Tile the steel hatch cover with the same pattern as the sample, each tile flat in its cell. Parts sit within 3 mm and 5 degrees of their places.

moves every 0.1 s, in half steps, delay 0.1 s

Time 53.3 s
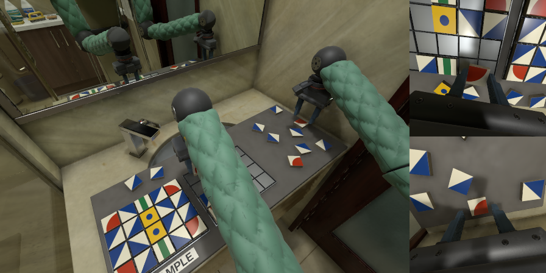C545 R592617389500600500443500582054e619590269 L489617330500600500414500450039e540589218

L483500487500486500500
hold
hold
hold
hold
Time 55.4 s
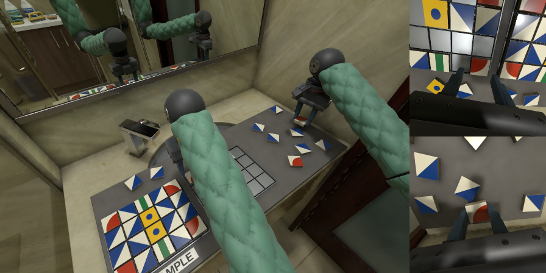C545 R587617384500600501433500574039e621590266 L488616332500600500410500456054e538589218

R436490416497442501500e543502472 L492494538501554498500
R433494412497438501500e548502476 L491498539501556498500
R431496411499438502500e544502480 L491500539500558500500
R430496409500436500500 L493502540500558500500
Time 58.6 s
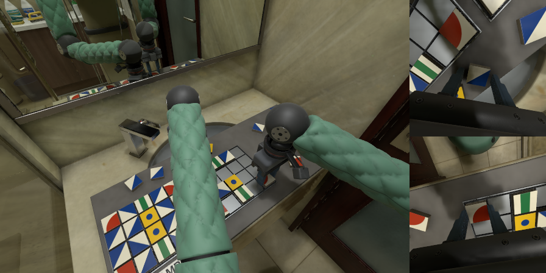C545 R542623326500600500417500445039e646590258 L484624350500600500409500541054e507585227

hold
hold
hold
hold
R501488498 L501488498
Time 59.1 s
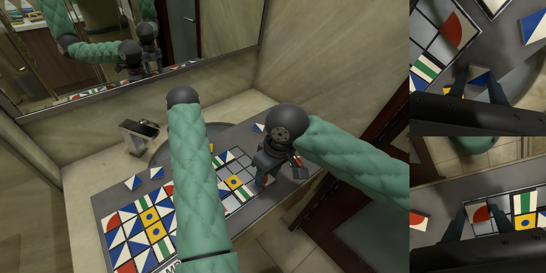C545 R542623326500600500417500445054e646590258 L484624350500600500408500540039e508585227

R501470498 L501470498
R506462502500504500500 L503460493500496500500
R516468508500510500500 L506464483500484500500
R530478516500518500500 L510474468500470500500
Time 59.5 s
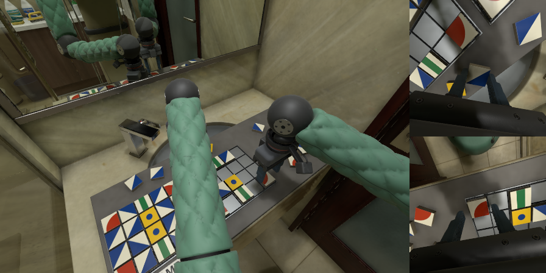C545 R544617327500600500415500448054e646590258 L485618348500600500406500535039e509585226

R543486523500528500500 L515482454500458500500
R552492526500534500500 L517488444500448500500
R557496530500536500500 L520492441500444500500
R556500532500536500500 L519496439500442500500
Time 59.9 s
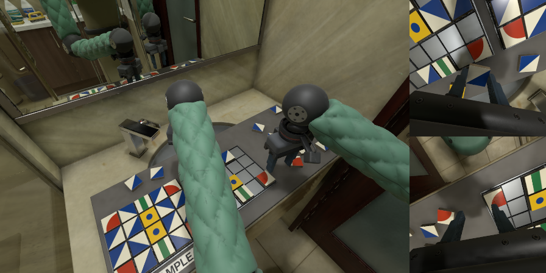C545 R553615332500600500406500466054e646590254 L488615339500600500400500504039e518588221

R558502533501538498500 L520498437500440500500
R557504530501536498500 L518502441497442501500
R548504527502532501500 L516504448497450501500
R540506524502528501500 L515506456500458500500
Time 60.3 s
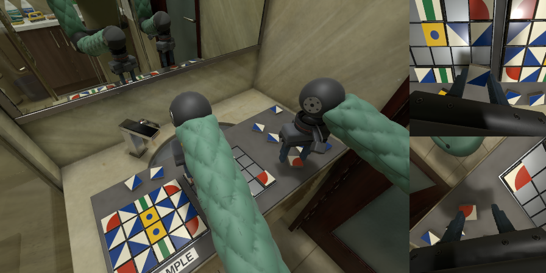C545 R565616340500600500400500493054e646589248 L492616326500600500408500461039e536590213

R527506514501518498500 L510504469500472500500
R516504508501510498500 L505504481500484500500
L501500492500494500500
hold
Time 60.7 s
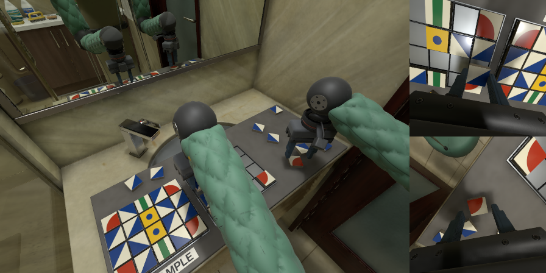C545 R570618343500600500400500506054e645589245 L494617320500600500417500444039e546589209

hold
hold
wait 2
R500496496
hold
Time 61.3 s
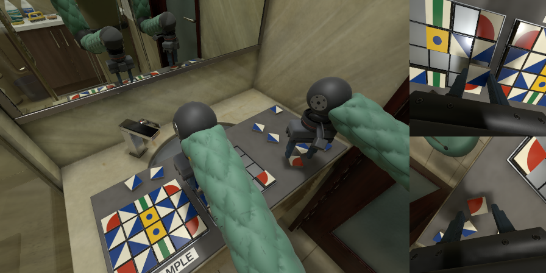C545 R570618343500600500400500505054e645589245 L494617320500600500417500444039e546589209

hold
hold
R498518499e503500508 L499516497
R498536499500502500500 L499532497
R501530498 L499528497
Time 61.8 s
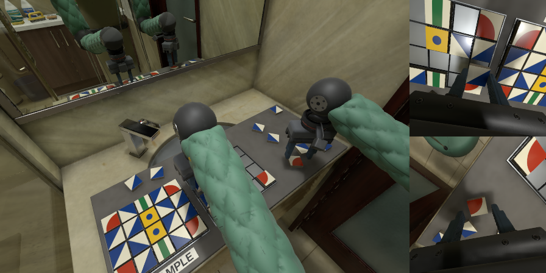C545 R570621343500600500400500506054e646589245 L494620320500600500417500444039e546589208

R499514497 L501514498
R499504497 L501504498
R501500498500500500481 L501500498500500500515
hold
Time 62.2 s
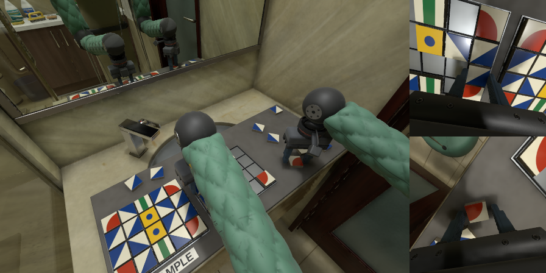C545 R570624343500600500400500506054e646589245 L494623320500600500417500444039e546589208

hold
hold
hold
hold
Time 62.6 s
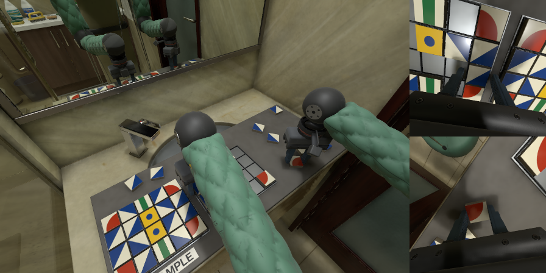C545 R570624343500600500400500506039e646589245 L494623320500600500417500444054e546589208

R499494497 L499494497
R499478497 L499478497
R499462497 L496464499
R493462497500510500500 L483464500
R485472494500522500500 L463472503500498500500
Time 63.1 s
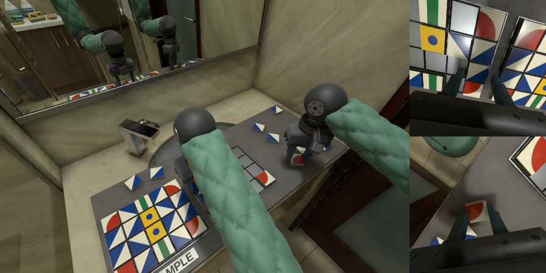C545 R570620343500600500400500506039e646589245 L493619320500600500417500444054e546589209

R473482492500536500500e449502489 L434482505500496500500
R462488494501546498500e440500488 L412490505500494500500
R448490495501554498500e432498493 L399494506502490501500
R441490499502556501500e441500508 L398496508502488501500
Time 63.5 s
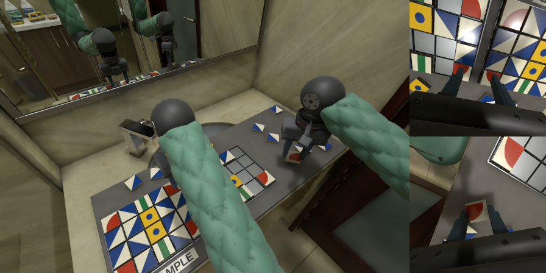C545 R563616342500600500407500536039e631589241 L477615322500600500419500441054e535589215

R429494507502556501500e456504537 L398498508500484500500
R417496515500554500500e457504556 L398500508500482500500
R408498527499548502500e448502570 L407502507499480502500
R405500534499538502500e450502579 L421504506499480502500
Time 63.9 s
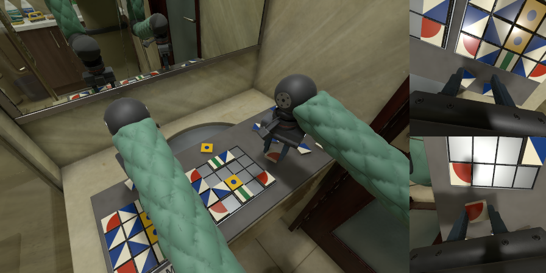C545 R548615344501600500427501568039e624589248 L457616323501600500426501433054e526588222

R411500537502526501500e444498575 L440504505502484501500
R425502533502516501500e450494564 L464502503502490501500
R445502526501508503500e461494551 L485500499
R468500518499504502500e472496534 L499496497
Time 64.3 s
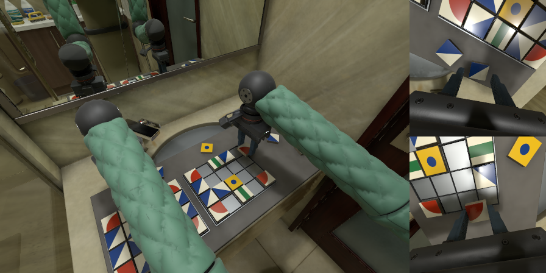C545 R527617352501600500444500583039e612589264 L443618325501600500435501424054e519587227

R487498506
R497498501
hold
hold
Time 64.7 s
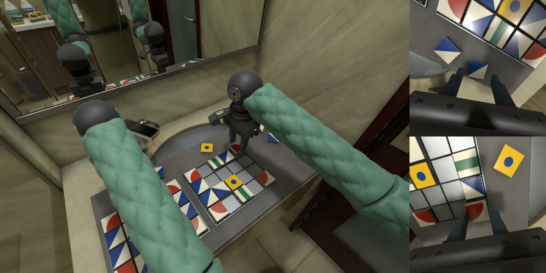C545 R524617354500600500444500583039e610589265 L443617324500600500435500424054e519587227

hold
hold
R504498500
R506498500 L504496501
hold
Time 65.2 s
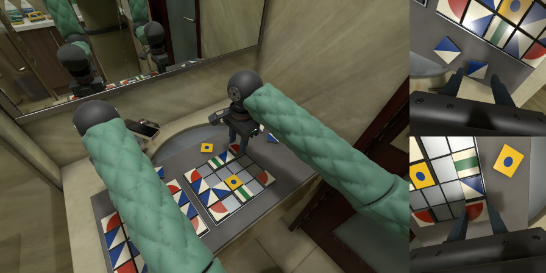C545 R524617354500600500444500583039e610589265 L443618325500600500435500424054e519587227

hold
hold
R503516499 L503516499
R501532498 L503532497
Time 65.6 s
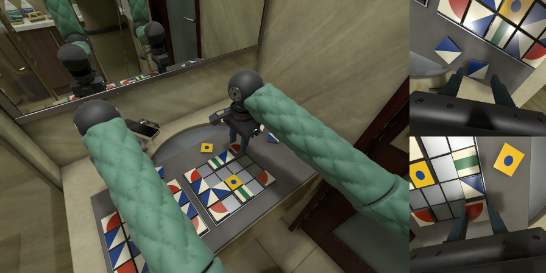C545 R524619354500600500444501583039e611589265 L443619325500600500435500424054e519587227

R503528499 L503526497
R503514499 L503514499
R503504499 L503504499
R503500499500502500515 L503500499500500500481
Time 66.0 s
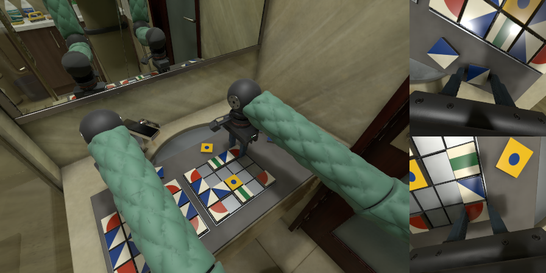C545 R524623354500600500444500583039e611589265 L443624325500600500435500424054e520587226

hold
R503498499500500500500
hold
R503494499 L503492499
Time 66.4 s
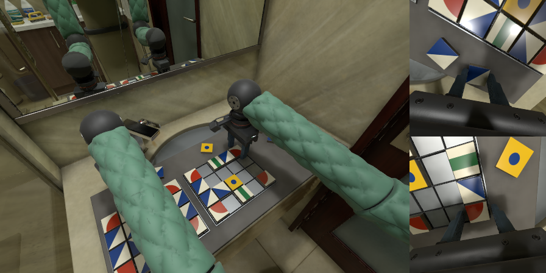C545 R524623354500600500445500583054e611589264 L443624325500600500435500424039e520587226

R503480499 L503478499
R504464501 L505462498
R517464517 L524462494500502500500
R533472536 L547470490500504500500
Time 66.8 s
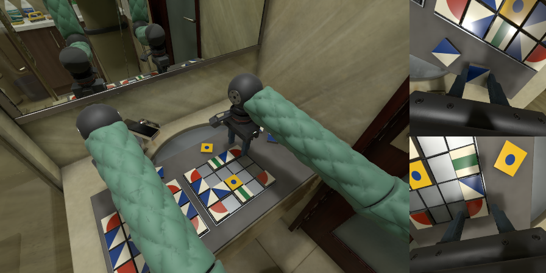C545 R525618355501600500445500583054e611589265 L445618324500600500434501425039e521587226

R554482559500502500500e518500548 L577482483499508502500
R571488578e528500560 L601486477499512502500
R583494592500502500500e531500565 L618492472500512500500
R587496598500504500500e530498567 L623494470499512497500
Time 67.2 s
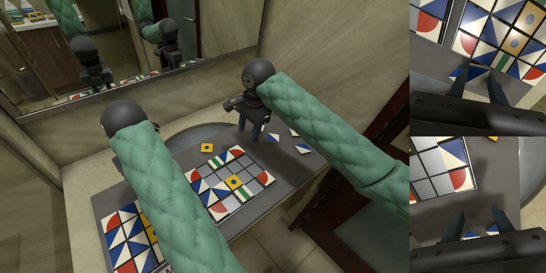C545 R539616371501600500446501584054e617589276 L465615320499600500429500430039e533589217

R584496599e530494567 L624498468498514499500
R582498594500502500500e530492567 L618498470500514500500
R585500597502502501500e534490569 L621500469501512498500e556500444
R580500593502504501500e530490567 L618500470501512498500e546498447
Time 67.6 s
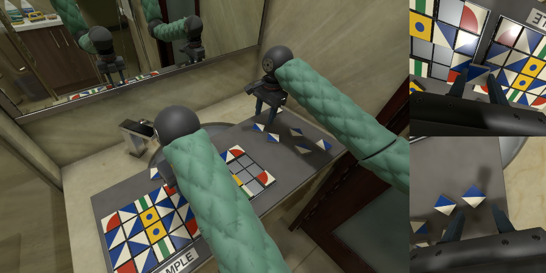C545 R557616393500600500448500585054e624588289 L492615314500600500422500437039e548590204

R576504587 L610504471500512500500
R564504574 L593506476500510500500e520498454
R548504553501502498500 L569504482501508498500e485500460
R528500532 L542504486e481502476
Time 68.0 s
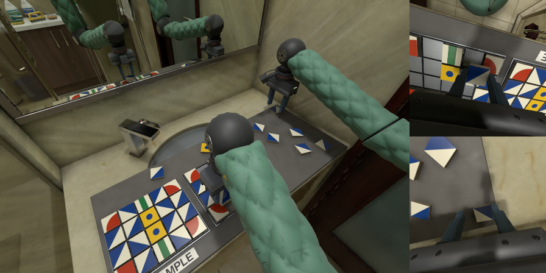C545 R572617410500600500450500586054e629585300 L513616309499600500417499444039e553589192

R512498513 L518502492499502497500e493500495
L504500495e498500506
R499498497 Le499502508
hold
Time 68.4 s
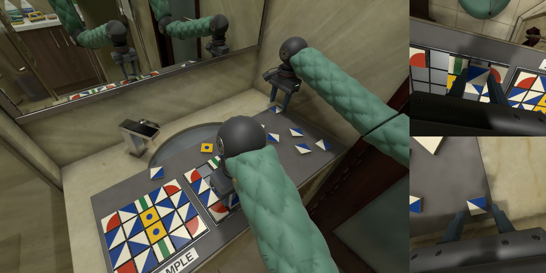C545 R573618412500600500450500586054e630585302 L515617308500600500417500444039e553589191

hold
hold
R498496495 L497498497
L496498494
R497496497
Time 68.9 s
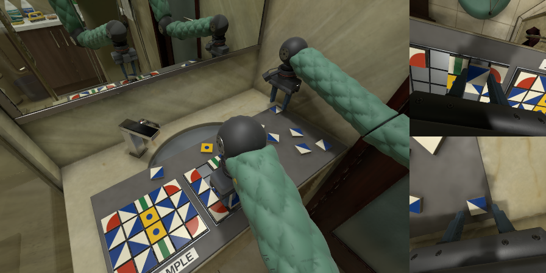C545 R573618412500600500450500586054e630585302 L515617308500600500417500444039e553589191

hold
hold
hold
R501516498 L501512498
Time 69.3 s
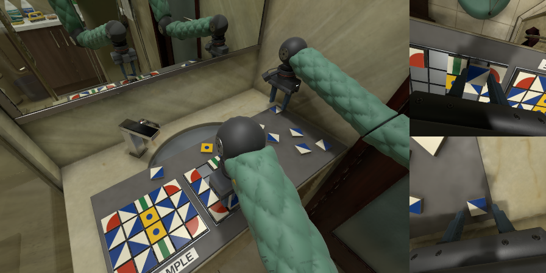C545 R573618412501600500450500586054e630585302 L515617308500600500417500444039e553589191

R501532496 L503524499
R500530496 L501522498
R499516497 L501512498502500501500
hold
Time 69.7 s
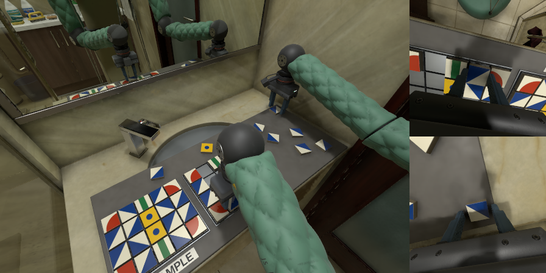C545 R573624412501600500450500586054e630585301 L515622308500600500417500444039e553589189

R499498497500500500481 L499498497500500500515
hold
hold
hold
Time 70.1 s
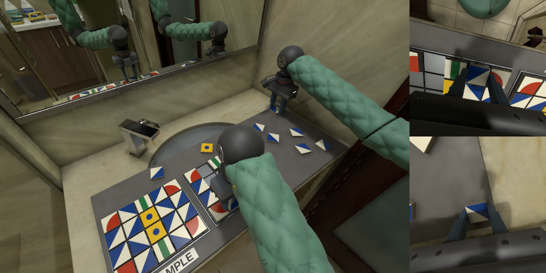C545 R573624412501600500450501586039e630585301 L515622308500600500417500444054e553589190

R501494498 L501494498
R501478498 L501480498
R498462495 L496466499
R488462480 L483466506502502501500
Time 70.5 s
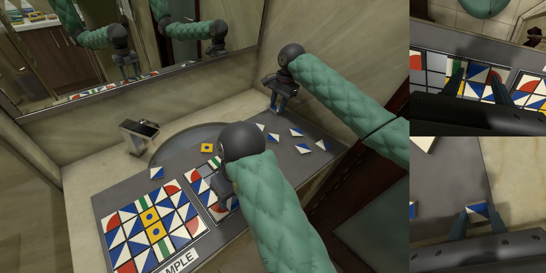C545 R573620412500600500450500586039e630585301 L515618308500600500417500444054e553589190

R479472460 L465474514506506502500
R465480435500498500500 L440484522507512505500
R451486415e489512451 L422490530509514505500
R445490404500498500500e488512442 L414496535509516504500
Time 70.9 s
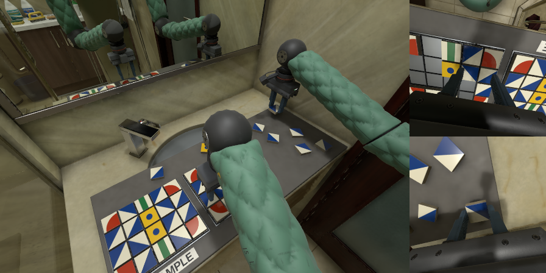C545 R567616401500600500449500586039e628587295 L505615312498600504414500450054e546590193

R446492400500498500500e483510438 L411498537511518504500
R443496397500498500500e480508435 L406500539510518506500
R444496399500498500500e479506438 L408500538511518504500
R444496399500498500500e479506438 L408502540513518505500
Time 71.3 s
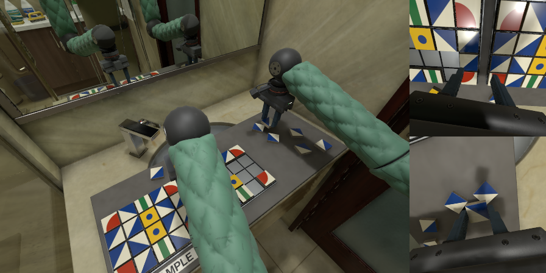C545 R553615377500600500448500585039e625590277 L483615322495599512407500463054e526590199

R444496395500496500500e479504436 L408504540513516505500
R444498395e479502438 L415506536511516504500
R443498397e476498439 L426506532509514504500
R445500398497498501500e478496440 L446504522508510501500
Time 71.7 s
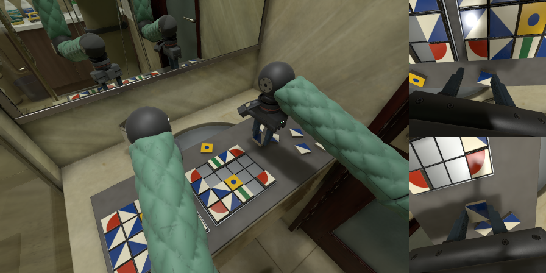C545 R543615357501600501446500584039e623590265 L466617329494598520404500474054e515589202

R446502400497496501500e479494443 L467502513506506502500
R451502410e493498463 L487500506
R456504419500498500500e497498473
R471504442e498500482 L504496500500500500500
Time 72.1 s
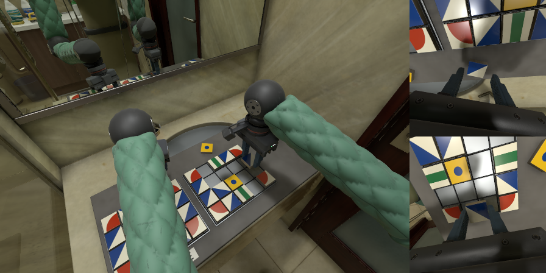C545 R531616336501600500445500583039e620589253 L459618332494597523403500477054e509588204

R482502463e504500501
R492500482e506502513
L502498501
hold
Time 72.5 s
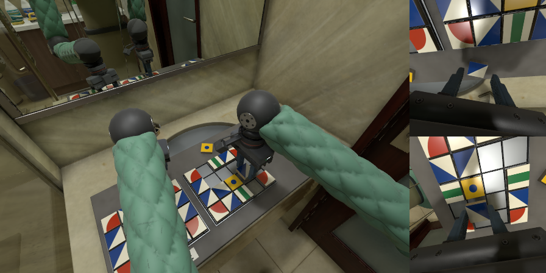C545 R527617329501600500444500583039e622589251 L459618332495597523403500477054e509588204

hold
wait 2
R504498500 L504496500
R506500500 L506496500
hold
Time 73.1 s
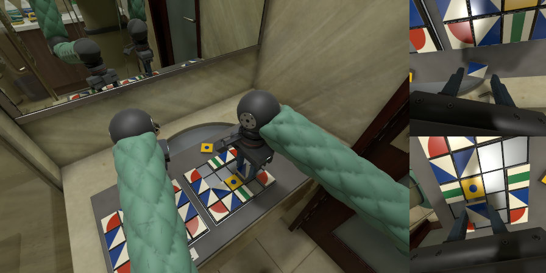C545 R527617329501600500444500583039e622590251 L459618332495597523403500477054e509588204

R504498501
hold
hold
R501514498 L502516501
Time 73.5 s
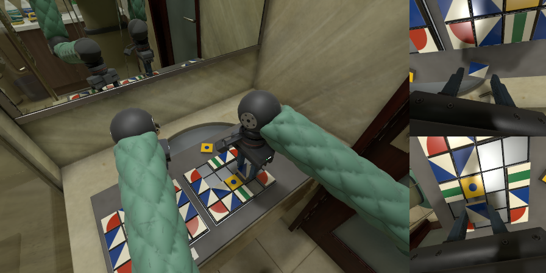C545 R527617329501600500444500583039e622590251 L460618332495597523403500477054e509588204

R500530500 L500534500
R500528500 L503530499
R502514501 L503514499
R503504499 L503504499
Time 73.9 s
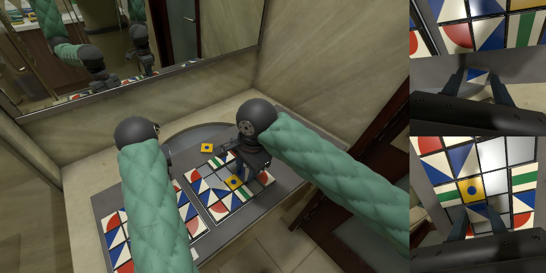C545 R527623329501600500444501583039e623590250 L460623332495597523403500477054e509588204

L503500499
hold
R502496501500500500515 L503496499500500500481
hold
hold
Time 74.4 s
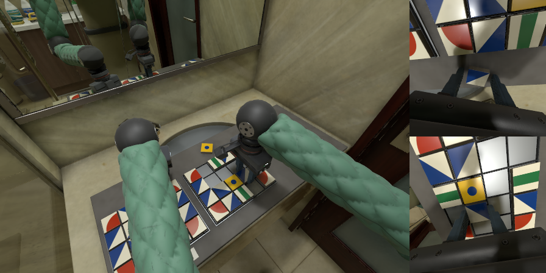C545 R527623329501600500444501583039e623590250 L460624332495597523403500477046e510589203

R503498499
R503496499 L502494501
R503480499 L503480499
R506464500 L504464500
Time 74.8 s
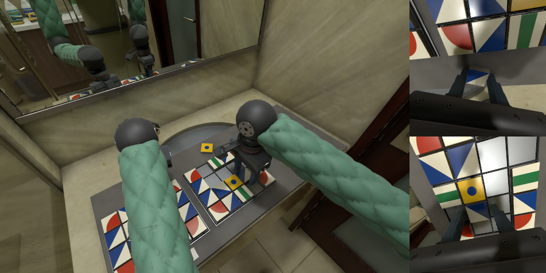C545 R527622329501600500444501583054e622590250 L460623332495597523403500477039e509588204

R521464508 L520462503500498500500
R541474516e522504515 L541470505500494500500
R567482526e541504516 L567480509500490500500
R588490534e551504513 L585486513500488500500
